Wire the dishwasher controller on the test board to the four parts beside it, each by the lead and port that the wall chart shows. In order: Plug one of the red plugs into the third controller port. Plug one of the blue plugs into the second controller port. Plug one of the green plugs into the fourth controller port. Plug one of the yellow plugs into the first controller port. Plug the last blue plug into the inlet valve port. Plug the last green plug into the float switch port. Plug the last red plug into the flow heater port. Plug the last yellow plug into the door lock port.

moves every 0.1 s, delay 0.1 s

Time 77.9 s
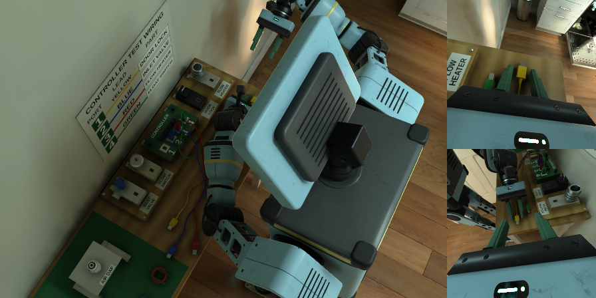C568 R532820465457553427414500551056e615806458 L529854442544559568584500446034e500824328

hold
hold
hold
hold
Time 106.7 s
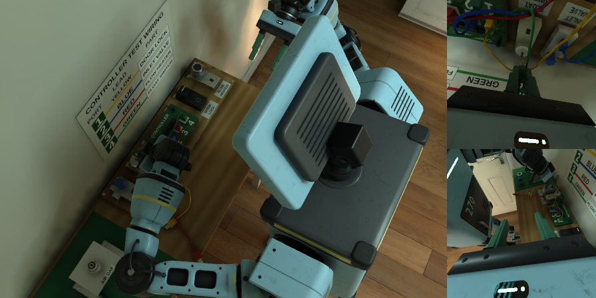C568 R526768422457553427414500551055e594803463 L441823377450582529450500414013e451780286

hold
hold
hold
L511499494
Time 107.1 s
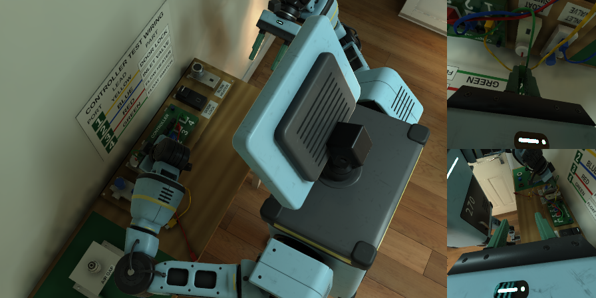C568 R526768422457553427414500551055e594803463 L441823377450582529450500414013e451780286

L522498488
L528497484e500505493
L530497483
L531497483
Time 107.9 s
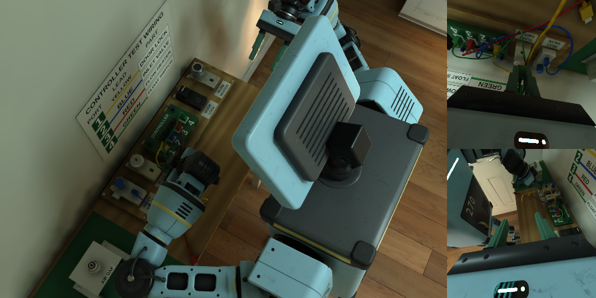C568 R527768422457553427414500551055e593803463 L463820365450582529449500414013e451782282

L504500498
hold
hold
hold
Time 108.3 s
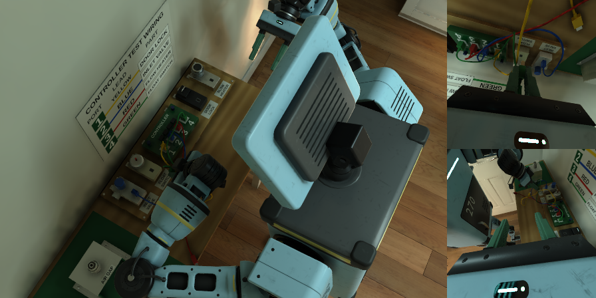C568 R526768422457553427414500551055e593803463 L464820364450582529450500414013e451783283

hold
L490496492
L479493486
L468493491
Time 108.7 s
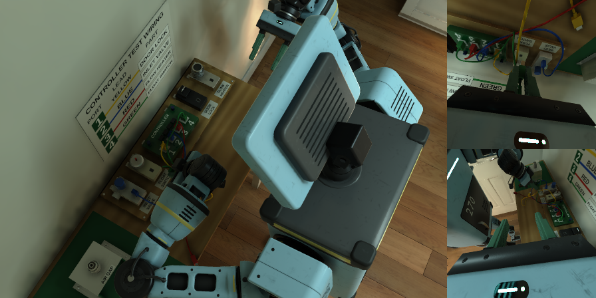C568 R527768422457553427414500551055e593803463 L460819361450582529450500414013e450781277

L463496503
L462499514
L464504519
L473517516
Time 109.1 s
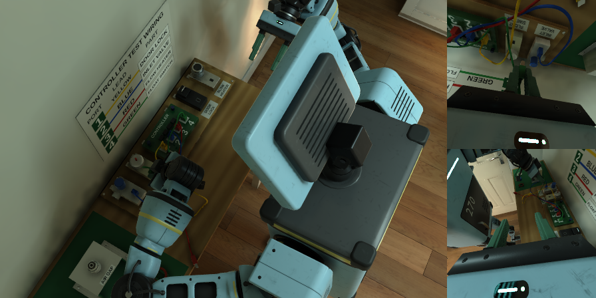C568 R526768422457553427414500551055e593803463 L446818364451582529450500414013e450779275

L483529512
L494537510
L503537510
L510527515
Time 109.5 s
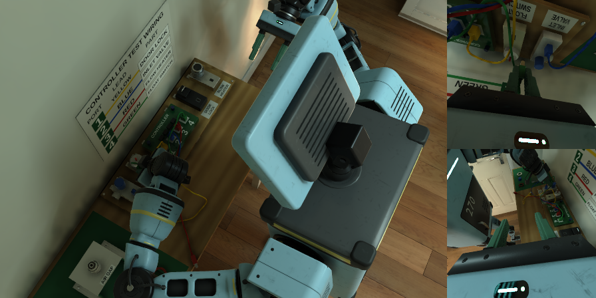C568 R526768421457553427414500551055e593803463 L441833370451582529450500414013e451786279

L511515518
L508505512
L503502504
hold
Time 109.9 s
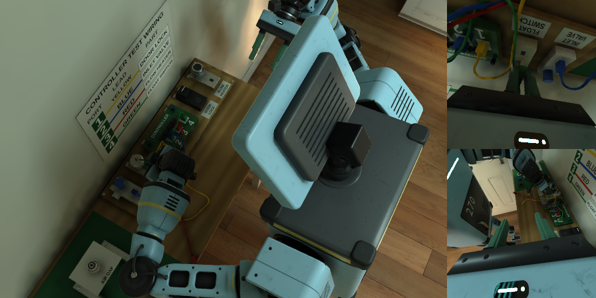C568 R527768422457553427414500551055e593803463 L444836375450582529450500414013e452788284

hold
hold
hold
L502502500
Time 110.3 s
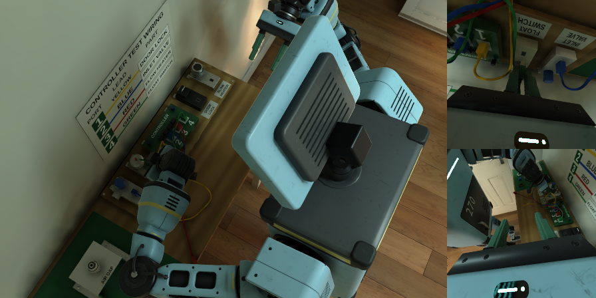C568 R526768422457553427414500551055e593803463 L444837375450582529449500414013e452788284

L503503500
L503505500
L503506500
L502508500
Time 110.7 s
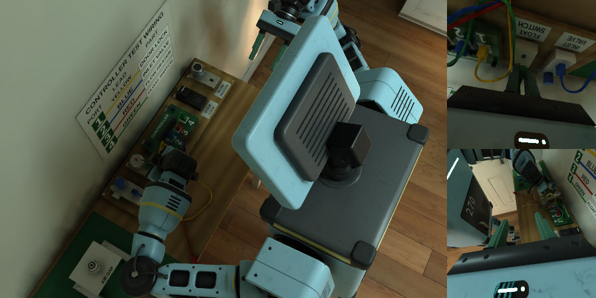C568 R526768422457553427414500551055e593803463 L445839375451582529449500414013e453790284

L500507500
L500507500
L500506500
L500506500
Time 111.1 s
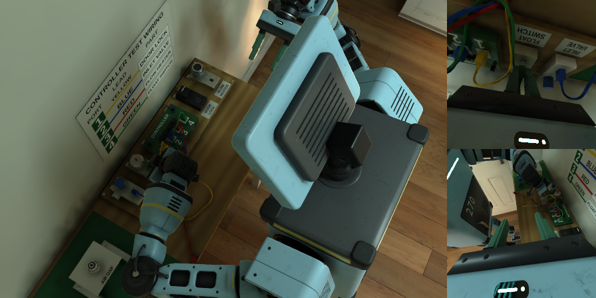C568 R526768422457553427414500551055e593803463 L445842375450582529450500414013e453791284

L500505500
hold
L500504500
hold
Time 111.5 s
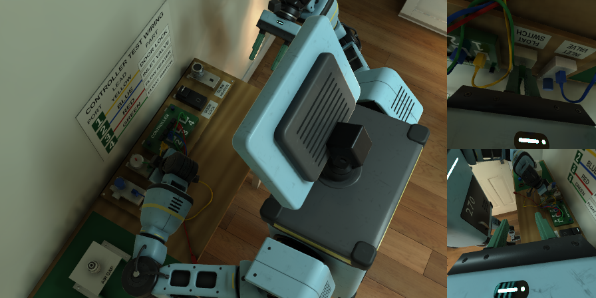C568 R527768421457553427414500551055e593803463 L445842375450581529450500414013e453791284

hold
L500508500
L500513500
L500514500
L500515500
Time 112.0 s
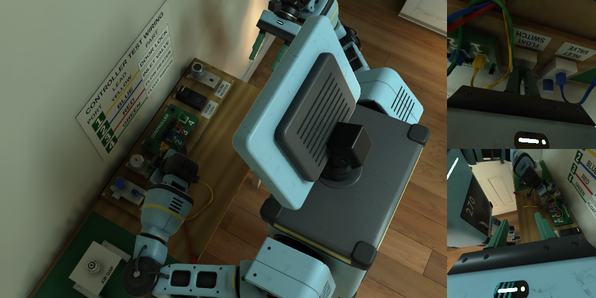C568 R527768421457553427414500551055e594803463 L445845375449581530450500414013e454793284

L500511500
hold
hold
hold
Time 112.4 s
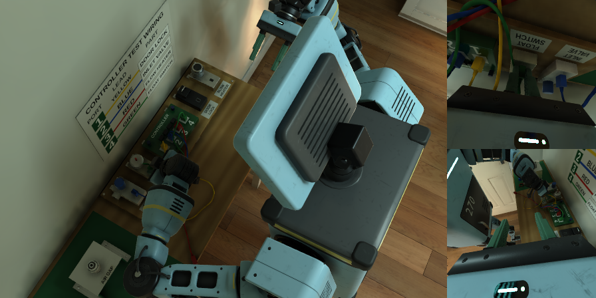C568 R527768421457553427414500551055e594803463 L445845375449581530450500414013e454793284

L500506499
L501502499
L501500499
L501498499
hold
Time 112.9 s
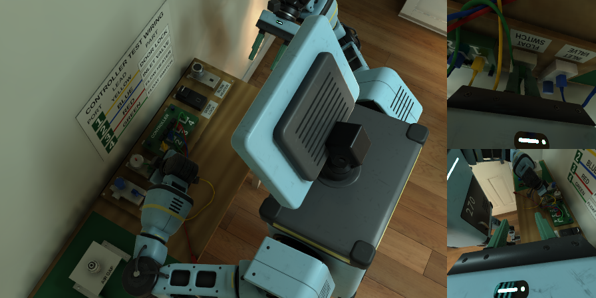C568 R526768422457553427414500551055e593803463 L445845375450582529450500414013e453792284

hold
hold
hold
L501499499499500500513
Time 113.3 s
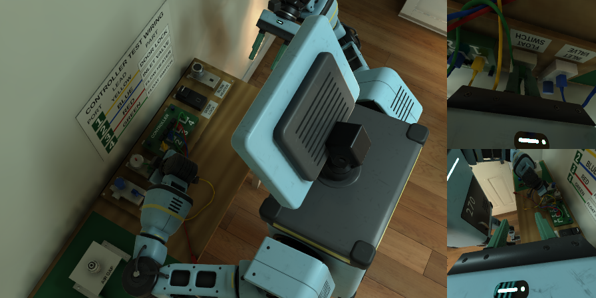C568 R526767422457553427414500551055e593802463 L445845375450582529449500414013e454792284

R499502498 L501499499499500500521
R495507490501498499500
R490513480501496499500 L501499500
R485520468502494500500 L507487496
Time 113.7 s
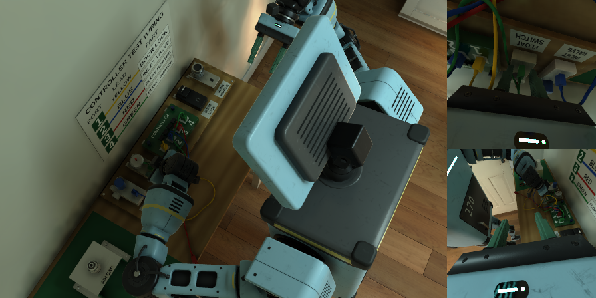C568 R524770417459554426412500548055e591804462 L446844374450582529449499414034e453792284

R482526459503491500500 L515472491
R481528454503488499500 L524460486502499499500
R481529452504486499500 L530454483504498497506
R480529452504484500500 L533456483510493490500
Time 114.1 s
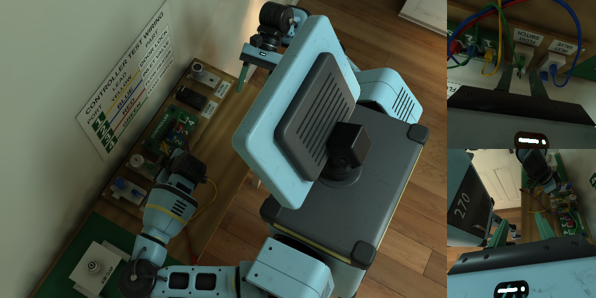C568 R515783396475558423405498530055e578809457 L457826368453582532451506413040e452786281

R480529453504483500500 L532462483516488483506
R481529454503483499500 L525470480519485477500
R481529453503482499500e461511469 L517474476520483474503
R481528453502481500500e462510467 L505481472519482472500
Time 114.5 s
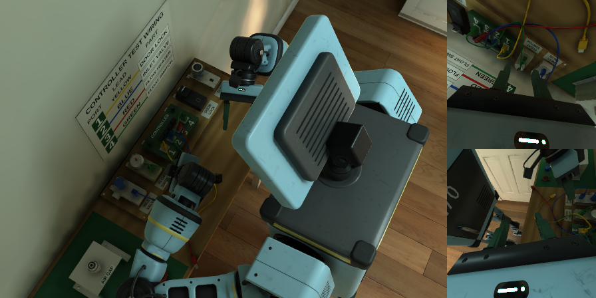C568 R508794378494562422400499507055e561814446 L466814361469584544476538411046e452786268

R481528454501481500500e464507466 L496486471518483470504
R481529454501482499500 L490491471516483468500
R481528454501483500500e468499469 L487492472514483468503
R480529454500484500500e471497468 L486494473512484467500
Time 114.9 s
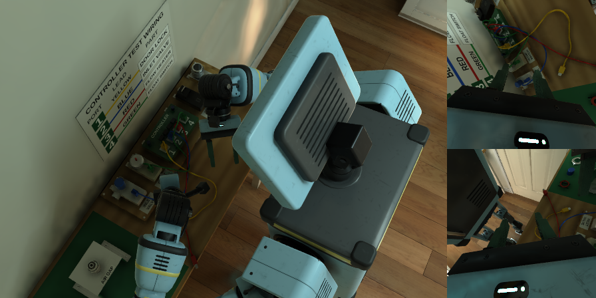C568 R500806358516563424402500478055e546816431 L463809348494581559521559422053e461784242

R480530455499486500500 L485495473510485466500
R480533456499488500500 L485494472507486465500
R480536458499490499500 L485494471505487465500
R481535462499494500500 L483493470503488465500
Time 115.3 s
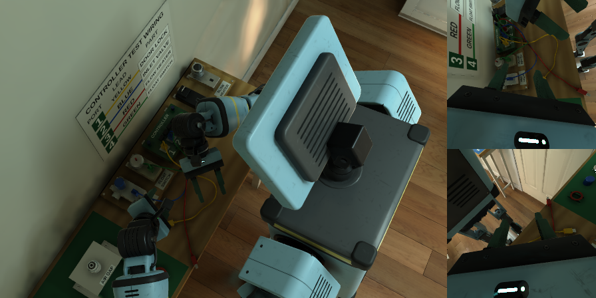C568 R491820339532562428409500459055e536815415 L456807336519570569564544437053e470780226

R483534466500497500500 L482492468502489465500
R487528474 L482492466500491467500
R490520482 L481492465499494472500
R495510491 L483494470499497482500
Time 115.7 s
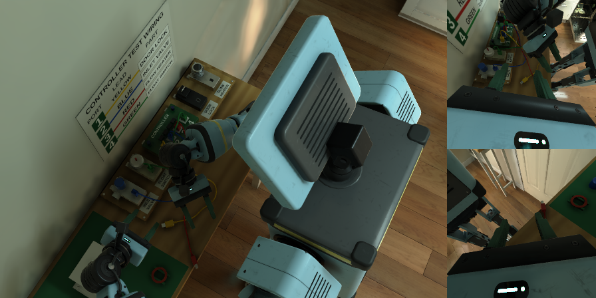C568 R486832327535562429410501456055e532815404 L448803322540556573585508448053e474777221

L487496477499498491500
R500500501 L493498488
hold
hold
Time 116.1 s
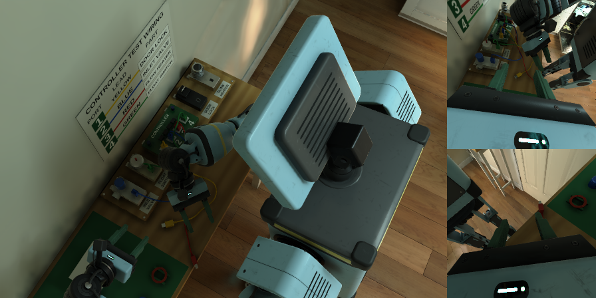C568 R485832326534562429410500457055e532815404 L444802315543553573586500450053e475776220

hold
hold
Le500506501
Le500512502
Le500515503
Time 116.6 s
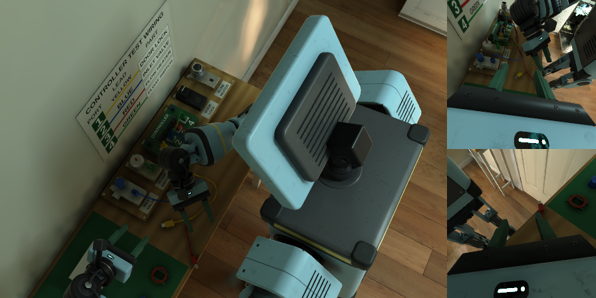C568 R485832326534562429410500457055e532815404 L444802316542553573586500450053e475779221

Le501516504
L500500500e501518505
Le501521507
L500502500500500499500e501524508
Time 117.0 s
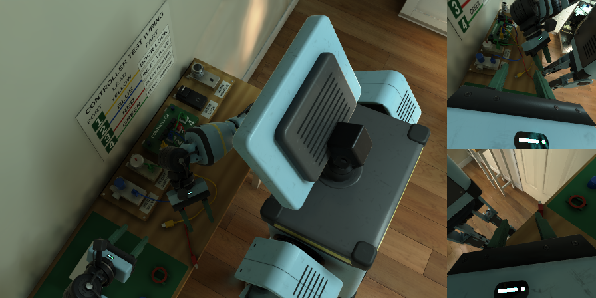C568 R485832326534562429410501457055e532815404 L444802316542553573586500450053e475786223

L500499500e501525510
Le501527512
Le501528515
Le501528518
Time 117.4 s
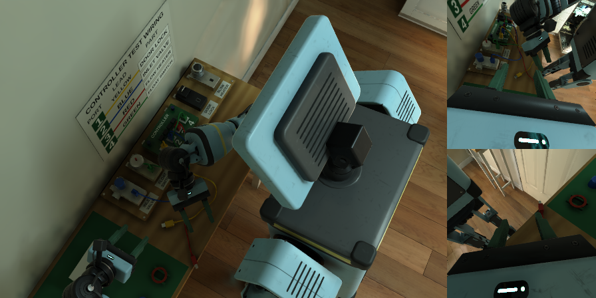C568 R485832326534562429410500457055e532815404 L444802316543553573586500450053e476798227

Le501529520
L500501500e501528522
Le500526523
hold
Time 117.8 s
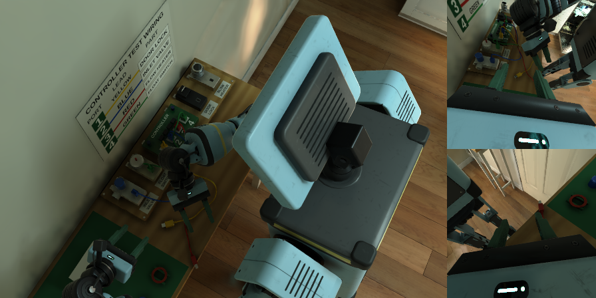C568 R485832326534562429410500457055e532815404 L444802315542553573586500450053e477809237

Le500506507
hold
hold
hold
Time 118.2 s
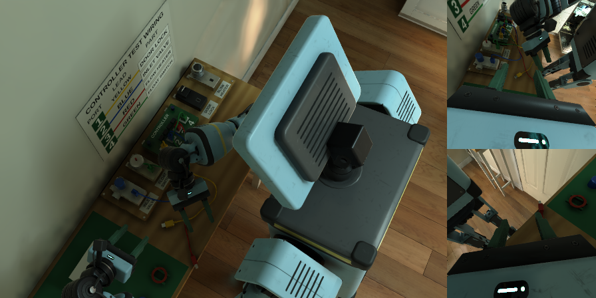C568 R485832326534562429410500457055e532815404 L444802316543553573586500450053e477811238

hold
B500505500
B500513500
B500521500
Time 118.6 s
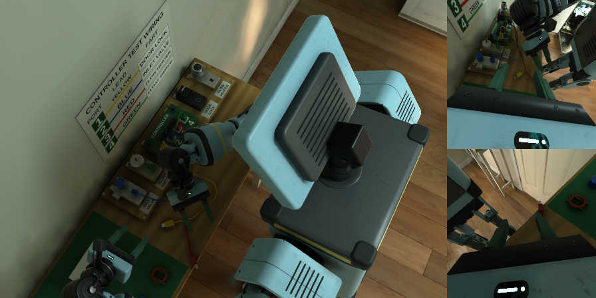C568 R484832325534561429410500457055e531815402 L443802314543553573586500450053e475811236

R498501497500500500500 B500527500
B500528500
B500525500
L501500501 B500519500
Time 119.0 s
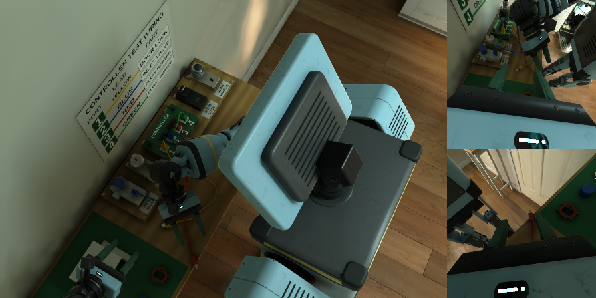C568 R477833313534562429410500457055e525815392 L436802302543553573586500450053e470811227

B500510500
hold
hold
hold
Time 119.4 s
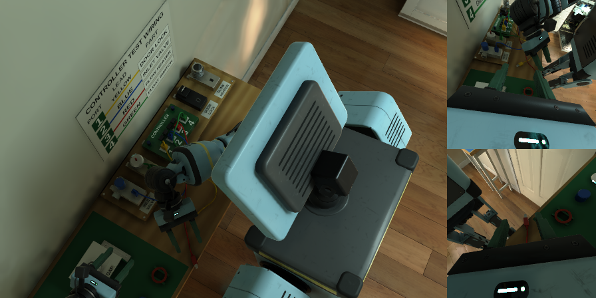C568 R477832312534561429410500457055e523815390 L436802302543553573586500450053e468811224

hold
hold
hold
hold
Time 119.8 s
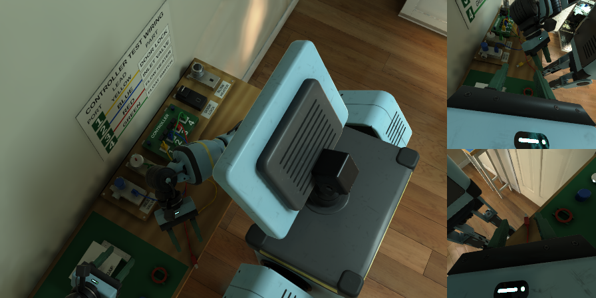C568 R477832312534562429410500457055e524815390 L436802302543553573586500450053e469811224

R500501500500500500484
R501509495500501500500
R503519490500502500478
R504526487500503500500
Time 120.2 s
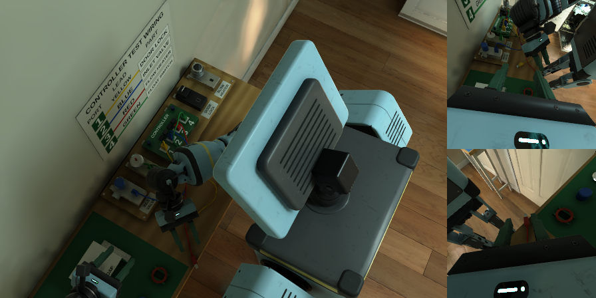C568 R478838309533561428409500459030e525817389 L436802302543553573586500450053e468811224

R504529487500504500500
R503530489
R502529493
R501522496
